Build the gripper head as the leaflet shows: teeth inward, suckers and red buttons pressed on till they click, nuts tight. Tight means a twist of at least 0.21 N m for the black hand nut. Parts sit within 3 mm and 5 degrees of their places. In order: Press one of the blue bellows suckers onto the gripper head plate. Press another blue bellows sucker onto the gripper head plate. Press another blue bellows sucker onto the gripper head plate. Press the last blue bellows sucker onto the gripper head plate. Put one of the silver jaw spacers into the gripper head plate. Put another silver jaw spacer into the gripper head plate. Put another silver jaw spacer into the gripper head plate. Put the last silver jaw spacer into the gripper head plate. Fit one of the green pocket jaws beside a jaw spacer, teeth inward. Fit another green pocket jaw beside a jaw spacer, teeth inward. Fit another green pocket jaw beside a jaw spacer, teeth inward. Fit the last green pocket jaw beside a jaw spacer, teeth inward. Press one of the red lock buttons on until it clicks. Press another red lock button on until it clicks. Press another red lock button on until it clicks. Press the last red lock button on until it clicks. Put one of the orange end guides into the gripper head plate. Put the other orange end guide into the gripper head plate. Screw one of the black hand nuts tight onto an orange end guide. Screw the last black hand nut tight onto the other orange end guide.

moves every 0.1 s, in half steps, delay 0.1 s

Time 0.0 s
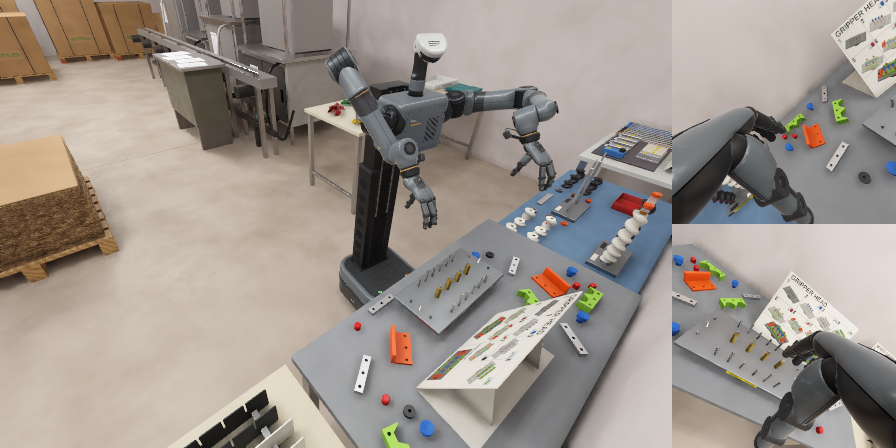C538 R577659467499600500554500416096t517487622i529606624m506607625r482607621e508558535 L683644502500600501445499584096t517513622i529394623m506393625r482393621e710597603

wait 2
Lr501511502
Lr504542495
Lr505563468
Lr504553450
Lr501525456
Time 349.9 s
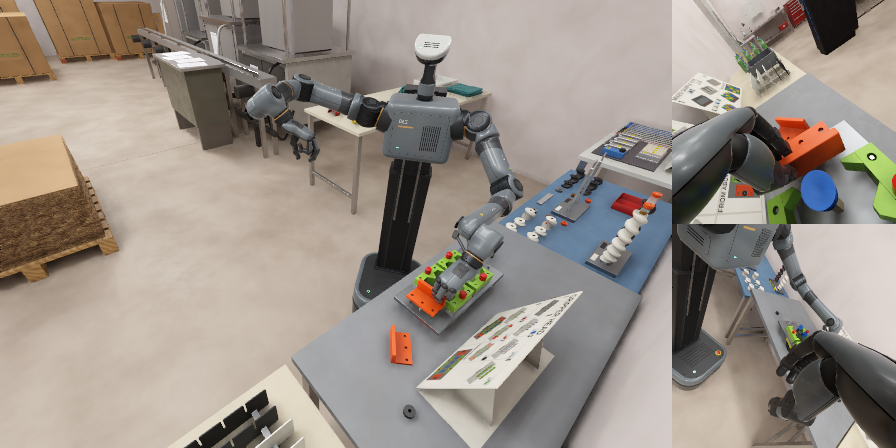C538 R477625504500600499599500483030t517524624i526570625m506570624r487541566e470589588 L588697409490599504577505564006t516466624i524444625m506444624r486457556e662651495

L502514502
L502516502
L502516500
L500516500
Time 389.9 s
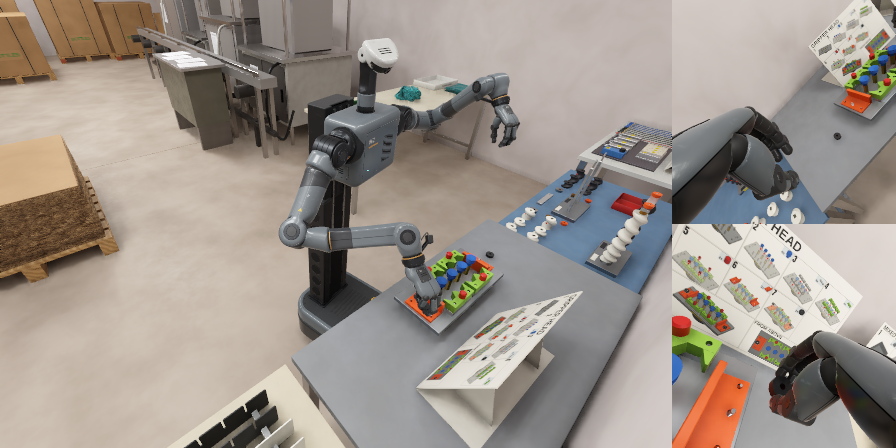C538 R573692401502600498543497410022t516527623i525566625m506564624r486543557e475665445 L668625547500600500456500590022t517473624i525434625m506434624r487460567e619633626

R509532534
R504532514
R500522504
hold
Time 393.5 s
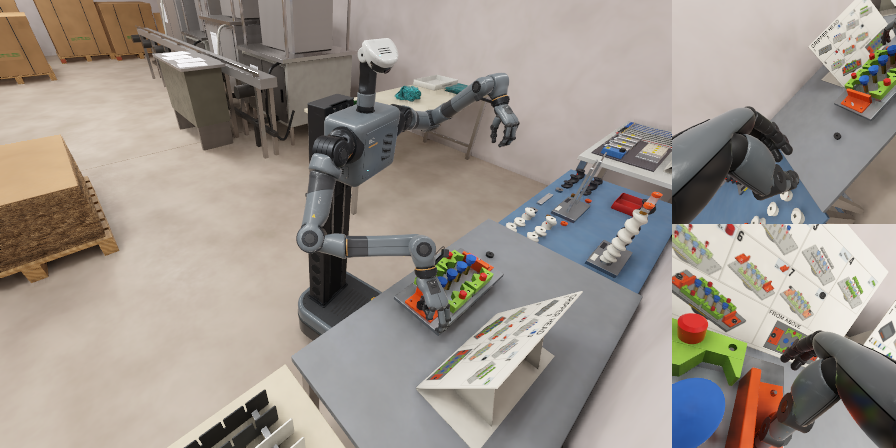C538 R583706397500600501530501405092t520488622i528597625m506597625r487540566e488669444 L669626547500600500456500590022t517473624i525434625m506434624r487460567e619633626

R495500470t499510502
R485500472t497509501
R476502477t495508501
R468502485t490507501
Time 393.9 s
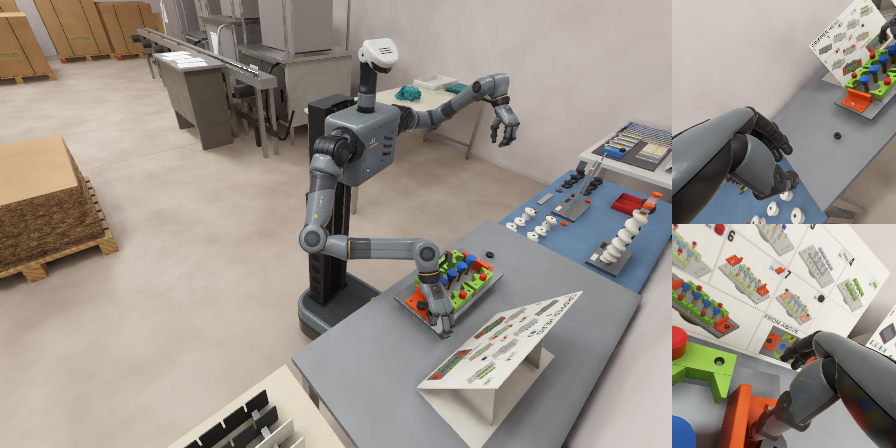C538 R582705393501600501530500404083t526498624i528597625m506598625r487540566e488669443 L669626548500600500456500590022t517473624i525434625m506434624r487460567e619633626

R464504495t488502500
R468504511t490496499e468494503
R478502522t493492498
R489500530t496490498
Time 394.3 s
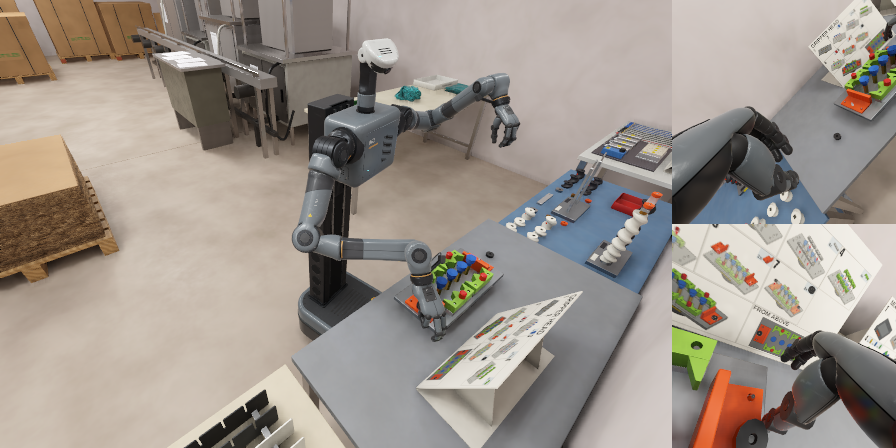C538 R575706394500600500530500405077t512504624i528597625m506598625r487540566e482668444 L668625547500600500456500590022t517473624i525434625m506434624r487460567e619633626

R501500532t499488498 L502500504
R513502528t502489498
R524500523t504491499 L502500502
R530498515t506495499 L502502502
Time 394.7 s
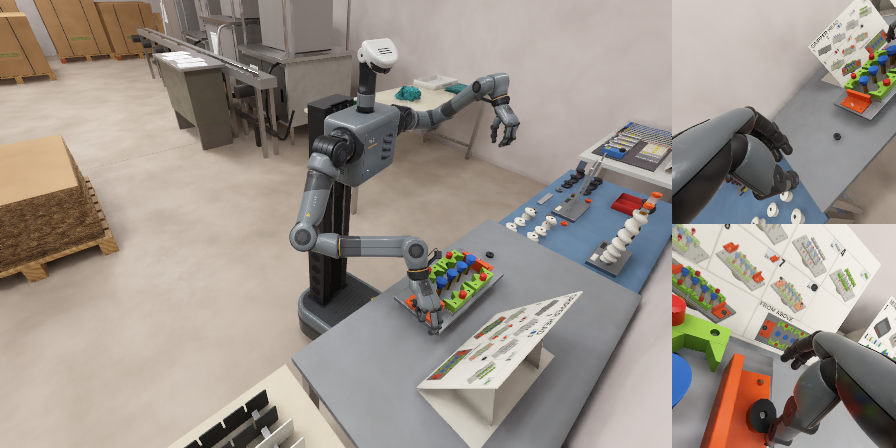C538 R576706399500600500530500405090t508491622i528597625m506598625r487540566e482669446 L668625547500600500456500590022t517473624i525434625m506434624r487460567e619633626

R532500503t508499501 L502502502
R530500491t510504502
R522500478t509507503
R509502472t506511503 L500500494
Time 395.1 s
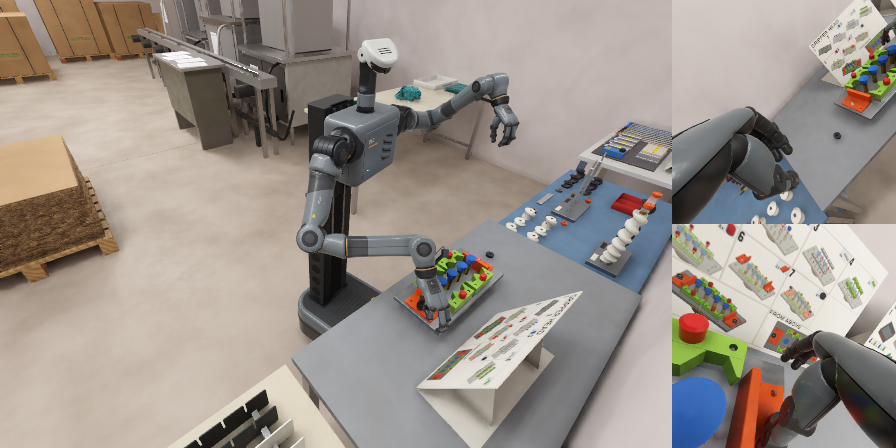C538 R583706397500600501531501405094t520487622i528597625m506598625r487540566e488669444 L668625548500600500456500590022t517473624i525434625m506434624r487460567e619633626

R495502470t502511503
R485500472t499511502 L498498496
R478500478t497509502
R470502487t493506501
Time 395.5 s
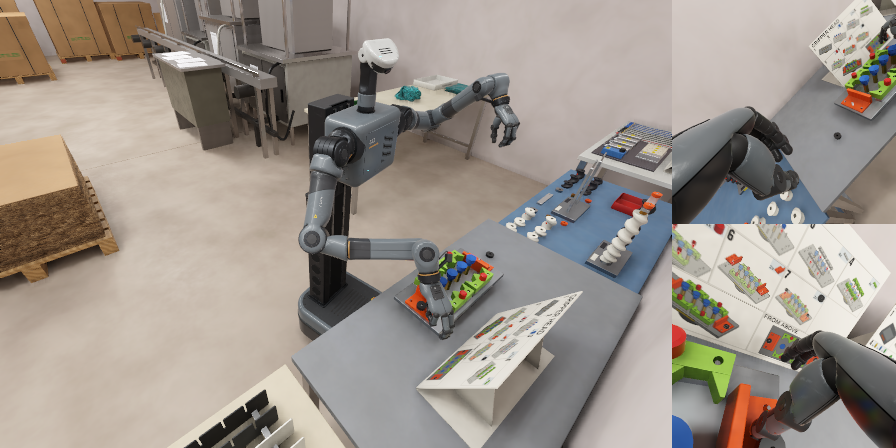C538 R582706393500600501530501405082t526499624i528597625m506598625r487540566e487668443 L669626547500600500456500590022t517473624i525434625m506434624r487460567e619633626

R466502497t491501500
R470502511t492496499
R480500522t493493499
R489500530t495489498e484498506
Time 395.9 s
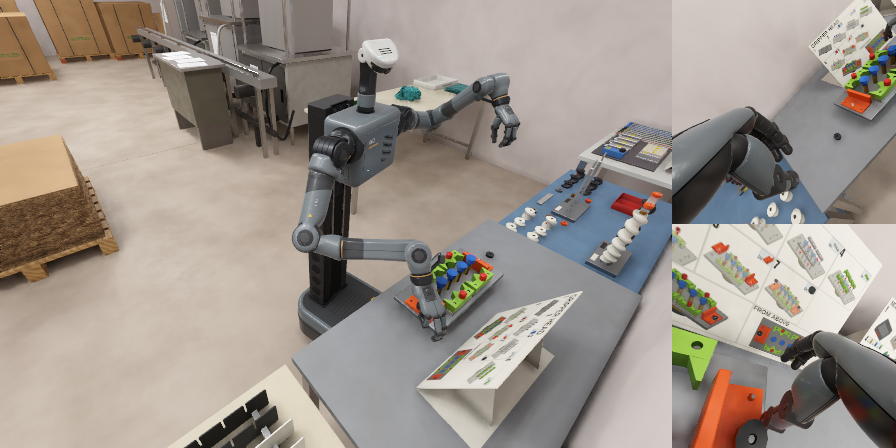C538 R576706393500600500530500405075t516506625i528597625m506598625r487540566e482668445 L668625547500600500456500590022t517473624i525434625m506434624r487460567e619633626

R499500532t497487498
R513502530t501486497 L502502504
R525500527t504488498 L502502506
R532498517t506492499
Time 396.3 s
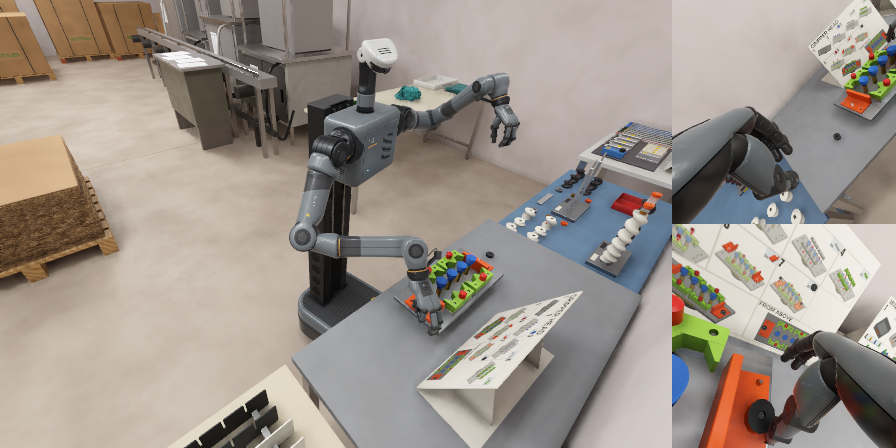C538 R576706399500600500530500405090t509491622i528597625m506598625r487540566e482669446 L668625547500600500456500590022t517473624i525434625m506434624r487460567e619633626

R532500503t509498500
R528502491t508503502
R520502480t507507503
R509500472t505509503 L500500496
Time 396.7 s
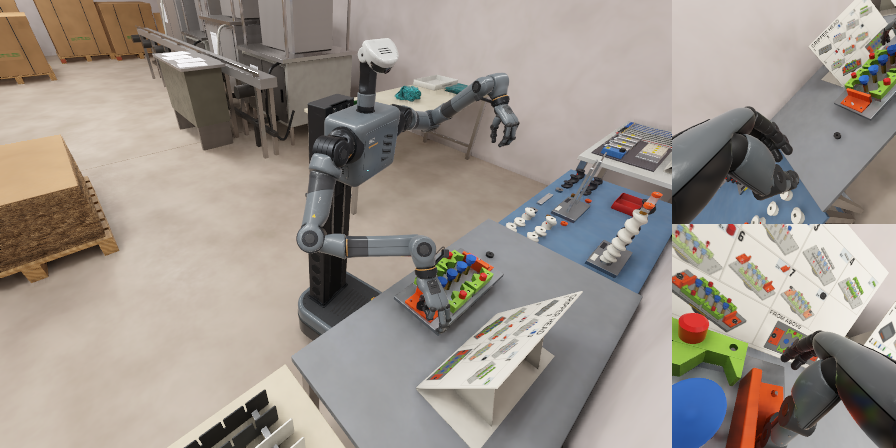C538 R583706398500600501531501405095t519485621i528597625m506598625r487540566e488669444 L668625548500600500456500590022t517473624i525434625m506434624r487460567e619633626

R495500470t501511503 L498498494
R485500474t498510502 L498498496
R478500478t497508501
R470502487t495505500
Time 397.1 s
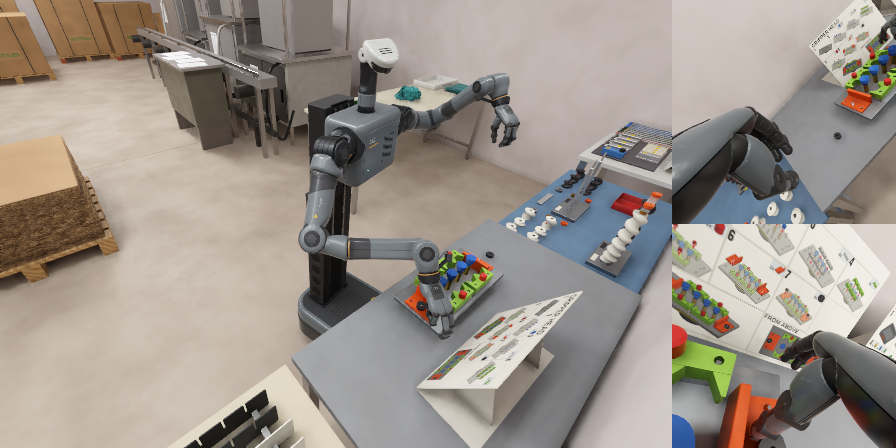C538 R582706393500600501530500405082t526499624i528597625m506598625r487540566e488668443 L669626548500600500456500590022t517473624i525434625m506434624r487460567e619633626

R464502497t494500500
R468502509t492496499
R478502522t490492499
R489502530t491488498
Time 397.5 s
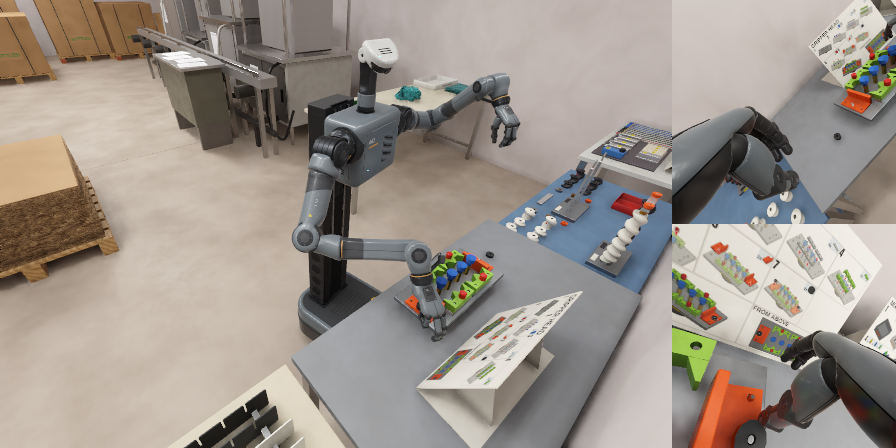C538 R575706393500600500530500404074t518507625i528597625m506598625r487540566e482668445 L668625547500600500456500590022t517473624i525434625m506434624r487460567e619633626

R499500532t494485497e490500504
R505500524t499486497 L502500506
Rt503488498
R506500504t505493499
